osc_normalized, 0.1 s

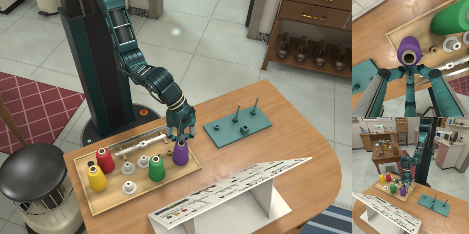R 581 -30 91, 0 0 -100, -90 -44 0, 4, tips 0 -11 152, 9 5 152, -9 5 152. Camera 1064 -415 950, -50 38 -77, 59 81 1

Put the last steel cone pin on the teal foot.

[0.000, 0.000, 0.000, 0.000, 0.000, 0.000, 1.00, 0.000, 0.000, 0.000, 0.000, 0.000, 0.000, 0.000, 0.000, 0.000]
